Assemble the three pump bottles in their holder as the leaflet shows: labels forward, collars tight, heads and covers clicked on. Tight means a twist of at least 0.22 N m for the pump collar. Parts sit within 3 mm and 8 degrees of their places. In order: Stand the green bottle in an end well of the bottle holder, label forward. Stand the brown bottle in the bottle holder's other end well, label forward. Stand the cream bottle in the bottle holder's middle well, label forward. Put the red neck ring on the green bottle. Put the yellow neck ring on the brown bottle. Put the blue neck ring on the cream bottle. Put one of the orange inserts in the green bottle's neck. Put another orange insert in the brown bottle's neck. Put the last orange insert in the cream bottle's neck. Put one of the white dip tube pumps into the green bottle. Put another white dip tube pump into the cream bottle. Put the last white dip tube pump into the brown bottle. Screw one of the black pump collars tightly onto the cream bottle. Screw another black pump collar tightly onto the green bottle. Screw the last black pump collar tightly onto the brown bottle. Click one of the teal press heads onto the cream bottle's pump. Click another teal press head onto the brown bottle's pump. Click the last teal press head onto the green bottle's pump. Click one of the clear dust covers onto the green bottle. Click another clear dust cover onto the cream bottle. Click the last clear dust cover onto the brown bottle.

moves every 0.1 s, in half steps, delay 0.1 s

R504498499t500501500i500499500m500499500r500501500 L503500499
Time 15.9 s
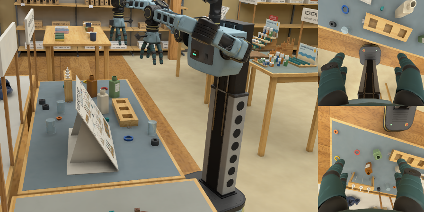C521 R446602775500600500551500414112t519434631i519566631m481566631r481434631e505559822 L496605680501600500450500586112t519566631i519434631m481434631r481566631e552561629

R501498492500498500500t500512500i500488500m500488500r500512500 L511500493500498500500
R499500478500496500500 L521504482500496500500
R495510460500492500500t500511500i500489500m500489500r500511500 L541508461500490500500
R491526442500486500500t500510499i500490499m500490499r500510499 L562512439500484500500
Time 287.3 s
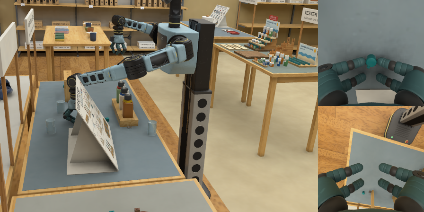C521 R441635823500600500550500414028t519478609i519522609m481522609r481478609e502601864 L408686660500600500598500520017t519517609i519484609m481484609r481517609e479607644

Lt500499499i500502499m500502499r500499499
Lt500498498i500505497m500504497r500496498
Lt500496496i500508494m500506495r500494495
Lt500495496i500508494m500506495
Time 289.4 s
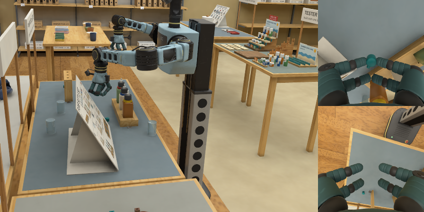C521 R441635823500600500550500414028t519478609i519522609m481522609r481478609e502601864 L439652680498600500529501596013t519515609i519486609m481492606r481509606e494591626

L617410559502394496500e521460489
L613422558502400496500
L599430554502410496500
L582434547502422496500
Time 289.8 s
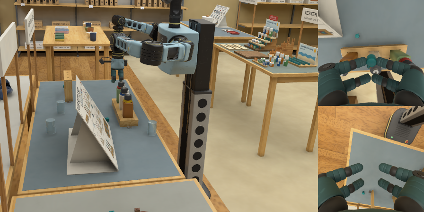C521 R441635823500600500550500414028t519478609i519522609m481522609r481478609e502601864 L458637690498600500469500595013t519515609i519486609m481492606r481509606e498584624

L560440539500436496500i500506496
L542454530500448496500
L525486519500466498500
L514518509
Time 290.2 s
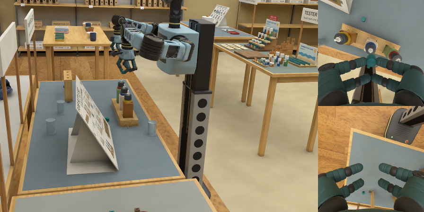C521 R441635823500600500550500414028t519478609i519522609m481522609r481478609e502601864 L466629696499600499440500580013t519515609i519486609m481492606r481509606e496580626

L506530502
L502526500502498498500
L502514498
L502506498
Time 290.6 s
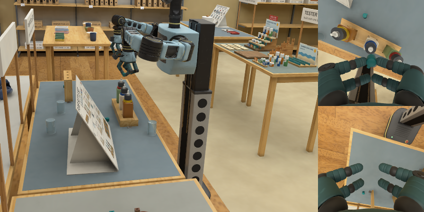C521 R441635823500600500550500414028t519478609i519522609m481522609r481478609e502601864 L466634696500600500438500578013t519515609i519486609m481492606r481509606e496582626

hold
hold
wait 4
L504512500
L504524498498500500500
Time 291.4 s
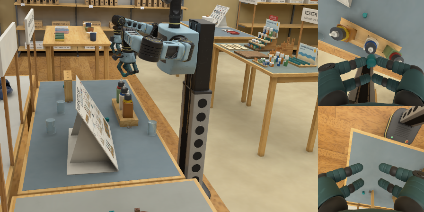C521 R441635823500600500550500414028t519478609i519522609m481522609r481478609e502601864 L466635696500600500438500578013t519515609i519486609m481492606r481509606e496582626

L504538498
L504546498
L504540498
L504530498
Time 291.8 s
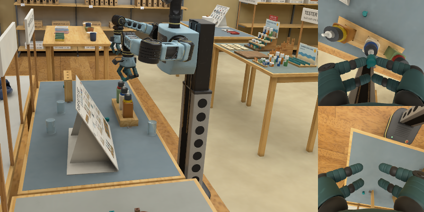C521 R441635823500600500550500414028t519478609i519522609m481522609r481478609e502601864 L467642696501600499438501578013t519515609i519486609m481492606r481509606e495585626

L502520498500500500500
L502516498
L502514498
L502516500
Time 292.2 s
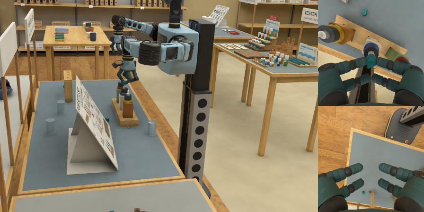C521 R441635823500600500550500414028t519478609i519522609m481522609r481478609e502601864 L467645696501600499438501578013t519515609i519486608m481492606r481509606e495587626

L502516500
L502518498t500496497i500507497r500499499e498502502
L502518498t500495498m500501499
L502516498i500508497r500498498
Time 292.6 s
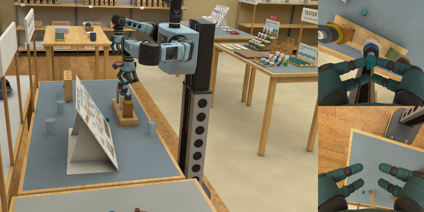C521 R441635823500600500550500414028t519478609i519522609m481522609r481478609e502600864 L467646696500600499438501578013t519515607i519486607m481492606r481508605e495587626

Lt500495498m500502499
L504510498
hold
hold
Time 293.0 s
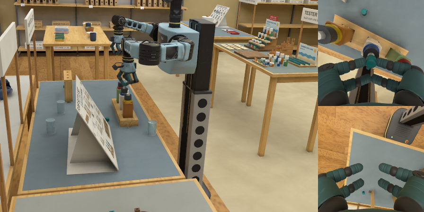C521 R441635823500600500550500414028t519478609i519522609m481522609r481478609e502600864 L467647696500600499438501578012t519514607i519486607m481493605r481507605e495587626

hold
L502500498
L502494498t500496499i500506498
L502494498t500499499i500502499
Lt500501499i500499499m500499500r500501500
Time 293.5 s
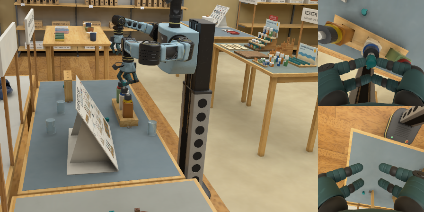C521 R441635823500600500550500414028t519478609i519522609m481522609r481478609e502601864 L467646696501600499438501578013t519515608i519485608m481493605r481507605e495587626

Lt500503499i500497499m500497500r500503500
Lt500505499i500495499m500494500r500506500
Lt500506500i500494500m500489502r500510502
L502498500t500504501i500496501m500489503r500510503
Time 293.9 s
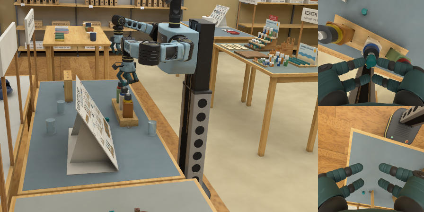C521 R441635823500600500550500414028t519478609i519522609m481522609r481478609e502601864 L467646696501600499438501578021t519519607i519482607m481490605r481511605e495586626

Lt500501501m500491503r500508503
L502496500t500499502i500500502r500505503
L502484498t500499501m500497502
L502468498500498500500t500501501i500499501m500498501r500502501
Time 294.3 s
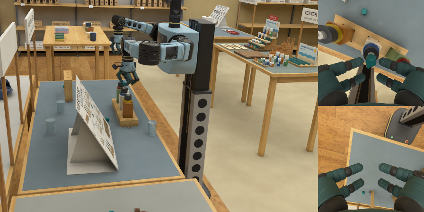C521 R441635823500600500550500414028t519478609i519522609m481522609r481478609e502601864 L467646696501600499438501578026t519521609i519479609m481480608r481520608e495586626

L494450492500484500500m500498501
L487442483500468500500
L475452475500454500500r500501500
L468472466500448500500
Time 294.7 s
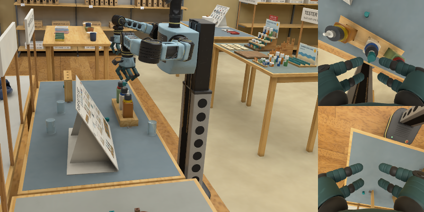C521 R441635823500600500550500414028t519478609i519522609m481522609r481478609e502601864 L465637695501600499429501570028t519522609i519478609m481478609r481521609e497583625

L462488460500442502500
L456498454500434502500
L449508447500416502500e514496493
L443516443500402502500e510500495
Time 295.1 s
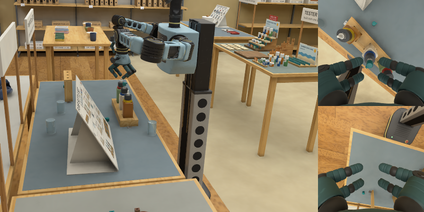C521 R441635823500600500550500414028t519478609i519522609m481522609r481478609e502601864 L458635688501600500408501540028t519522609i519478609m481478609r481522609e499583623

L441526441498392502500
L443536441498386502500
L449550447500386502500
L455562453500386502500
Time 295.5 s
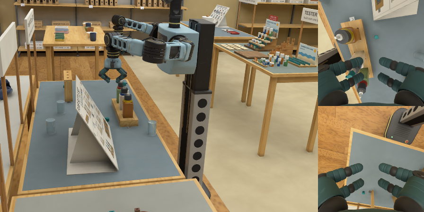C521 R441635823500600500550500414028t519478609i519522609m481522609r481478609e502601864 L447640678501600500403501476028t519522609i519478609m481478609r481522609e500585623

L464572462500392502500
L474578470498400502500
L483582481500412502500e490524505
L491582489500426504500
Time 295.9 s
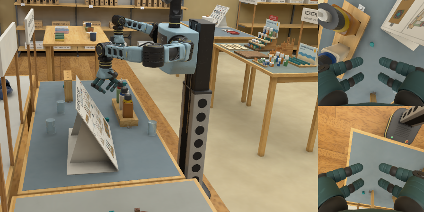C521 R441635823500600500550500414028t519478609i519522609m481522609r481478609e502601864 L441653671501600500436501423028t519522609i519478609m481478609r481522609e499589623

L496574494500448504500
L502566498500470502500
L502550500500486502500
L502534500
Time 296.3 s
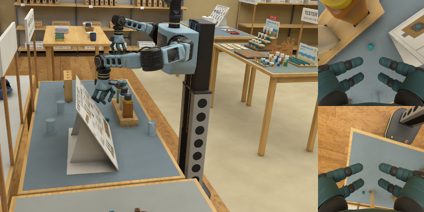C521 R441635823500600500550500414028t519478609i519522609m481522609r481478609e502601864 L440665670501600500462500407028t519522609i519478609m481478609r481522609e497593624

hold
hold
hold
hold
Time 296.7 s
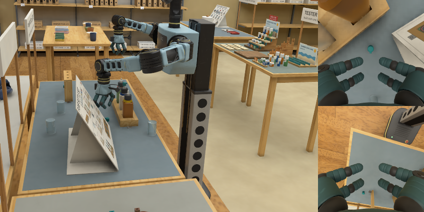C521 R441635823500600500550500414028t519478609i519522609m481522609r481478609e502601864 L440669670500600500463500407028t519522609i519478609m481478609r481522609e497594624

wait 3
L502512500
L502526500500498500500
L504550500
L504566498500496500500
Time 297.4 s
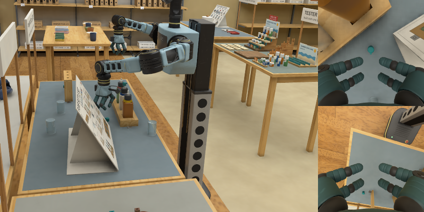C521 R441635823500600500550500414028t519478609i519522609m481522609r481478609e502601864 L440673671500600500464500407028t519522609i519478609m481478609r481522609e497596624

L504570498
L504564500
L504548500
L502532500
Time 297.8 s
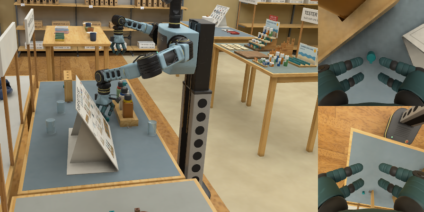C521 R441635823500600500550500414028t519478609i519522609m481522609r481478609e502601864 L440684671500600500465500406028t519522609i519478609m481478609r481522609e495601626

L502516498
hold
hold
Lt500495500i500505500m500505500r500495500
hold
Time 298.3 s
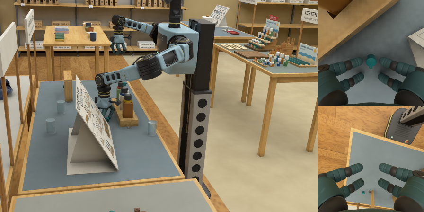C521 R441635823500600500550500414028t519478609i519522609m481522609r481478609e502601864 L440686670500600500465500406028t519522609i519478609m481478609r481522609e495602626

Lt500495500i500505500m500505500
Lt500495500i500505500m500505500r500495500
Lt500495500i500505500m500505500r500495500
Lt500499500i500501500m500501500r500499500
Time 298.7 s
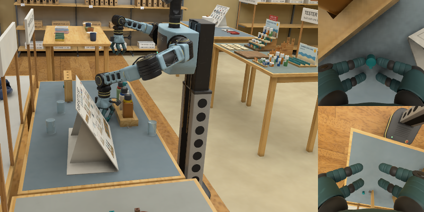C521 R441635823500600500550500414028t519478609i519522609m481522609r481478609e502601864 L440686670500600500465500406016t519516609i519484609m481484609r481516609e495602626

Lt500498498i500504497m500503498r500498498
Lt500496496i500507495m500505496r500495496
Lt500495495i500509493m500507494r500493495
Li500508494m500505496
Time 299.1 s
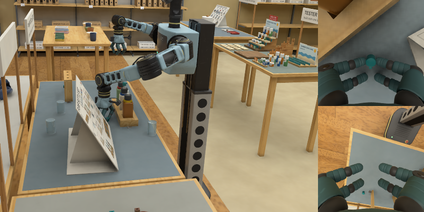C521 R441635823500600500550500414028t519478609i519522609m481522609r481478609e502601864 L440686670500600500465500406014t519515608i519485609m481488607r481512607e495602626

Lt500494497i500509495m500504498r500496498
hold
Lr500499500
hold
hold
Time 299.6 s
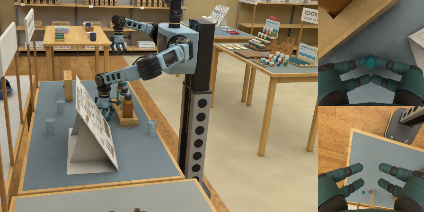C521 R441635823500600500550500414028t519478609i519522609m481522609r481478609e502601864 L440686670500600500465500406013t519514608i519485609m481493604r481508604e495602626

L502488500t500496498m500500501r500500501
L502474500500502500500i500508495m500499501r500501501
L502450500500520500500
L502428498500540500500i500507496e504464492
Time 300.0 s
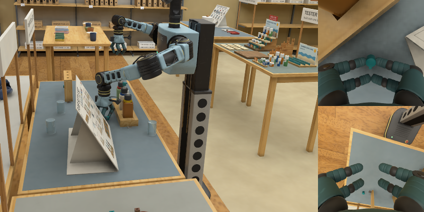C521 R441635823500600500550500414028t519478609i519522609m481522609r481478609e502601864 L440682671500600500462500407013t519514609i519485609m481492605r481508605e496600625

Re498494500 L506408498500566498500
L508394498500584498500
L512390499500598498500t500496498
L516392499500606498500
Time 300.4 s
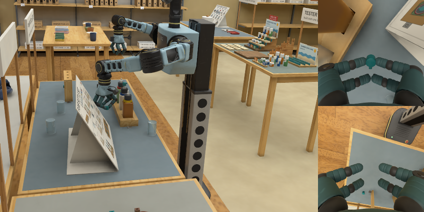C521 R441635823500600500550500414028t519478609i519522609m481522609r481478609e502600864 L441665670500600500425500433013t519514609i519485609m481492605r481508605e499592623

L518396499500610498500
L522400499500610498500
L528402498500610500500
L534406498500610500500
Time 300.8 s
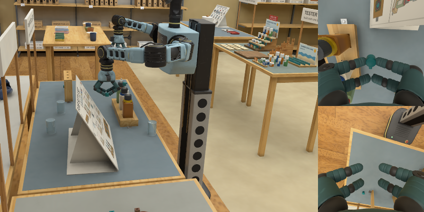C521 R441635823500600500550500414028t519478609i519522609m481522609r481478609e502600864 L444648670500600500400500493013t519514609i519485609m481492605r481509605e503586621

L544410496498610498500
L552418497498608498500
L560428495498602498500m500499501r500501501
L566440496500596498500e545484484
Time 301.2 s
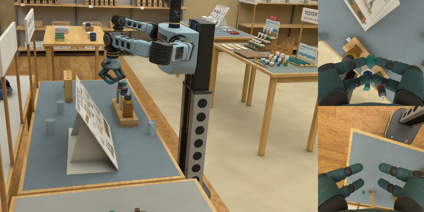C521 R441635823500600500550500414028t519478609i519522609m481522609r481478609e502600864 L452633670499600500416499554013t519514609i519485609m481492605r481509605e509583618

L570456496500584498500
L570468496500574498500
L568482496500562498500
L564492496500552498500
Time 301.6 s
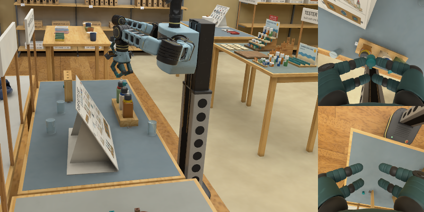C521 R441635823500600500550500414028t519478609i519522609m481522609r481478609e502600864 L464627669499600500449500586013t519514609i519485609m481491606r481509606e518582615

L560504497500546498500
L558516497500542498500
L542530498500530498500
L524538499500518498500
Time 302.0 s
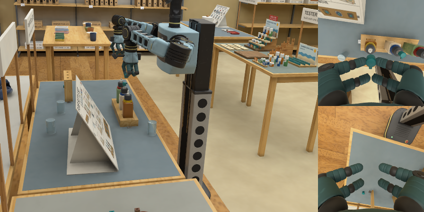C521 R441635823500600500550500414028t519478609i519522609m481522609r481478609e502600864 L473629669499600500472500596013t519514609i519485609m481491606r481509606e526585614

L508536500
L502528500
hold
hold
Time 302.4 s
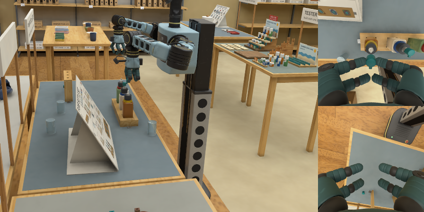C521 R441635822500600500550500414028t519478609i519522609m481522609r481478609e502600864 L474634669500600500475500597013t519514609i519485609m481491606r481509606e526586613

hold
hold
hold
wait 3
L502512500500496500500
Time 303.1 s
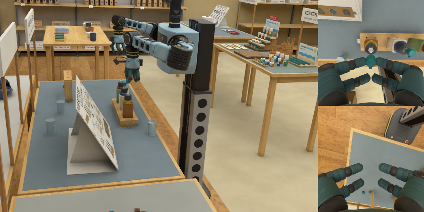C521 R441635823500600500550500414028t519478609i519522609m481522609r481478609e502600864 L474634669500600500475500597013t519514609i519485609m481491606r481509606e526586613

L502524500500492500500
L502538502502490502500
L502546502502490502500
L502540502
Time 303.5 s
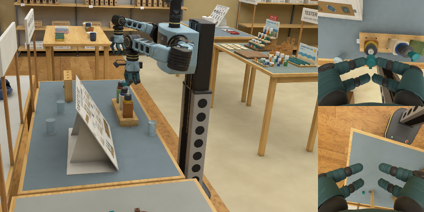C521 R441635823500600500550500414028t519478609i519522609m481522609r481478609e502600864 L474640669500600501470499596013t519514609i519485609m481491606r481509606e527588613

L502530500
L502520500500498502500
L504516500
L502514500
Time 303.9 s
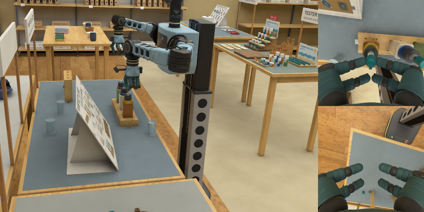C521 R441635823500600500550500414028t519478609i519522609m481522609r481478609e502600864 L474644669499600501469499595013t519514609i519485608m481491606r481509606e527589613

L502516500
L502516498
L502518498m500501499r500499499
L502518498t500495498i500508497r500498499
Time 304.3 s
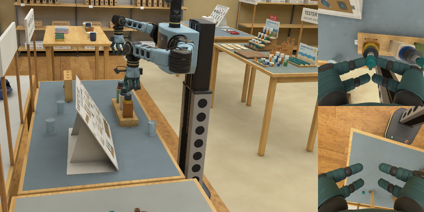C521 R441635823500600500550500414028t519478609i519522609m481522609r481478609e502600864 L474646669498600501469499595013t519514608i519485607m481491606r481509606e527590613

L502518498i500508497m500502499
Lm500502499r500498499
Lt500495498i500509496
hold
hold
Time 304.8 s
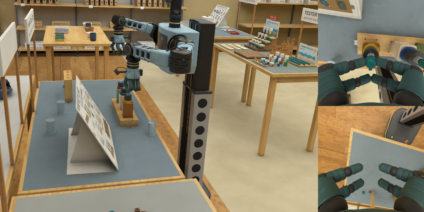C521 R441635823500600500550500414028t519478609i519522609m481522609r481478609e502600864 L474647669498600501469499595012t519514608i519485607m481493605r481507605e527590613

R490502495500490500500 L502502500
R480506491500476500500 L502494500t500496499i500506498
R465512486500452500500 Lt500499499i500502499
R451518481500432500500 L502494498t500501499i500499499m500499500r500501500
R443520479500412502500 L502484498t500503499i500497499m500497500r500503500
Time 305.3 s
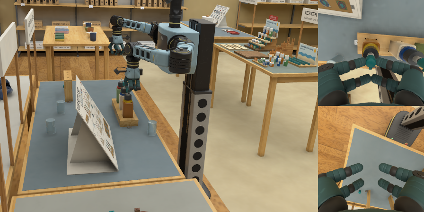C521 R437636821501600500565499424028t519478609i519522609m481522609r481478609e497597864 L474646669499600501469499595014t519515608i519485608m481493605r481507605e527590613

R439522479500398502500 L502466498t500505499i500495499m500494500r500506500
R439522479500390502500 L504436496500498500500t500507500i500493500m500489502r500510502
R441522479500386502500 L507410488500496498500t500504501i500496501m500490503r500510503
R443520479500386504500 L516398467500488498500i500499501m500492503r500508503
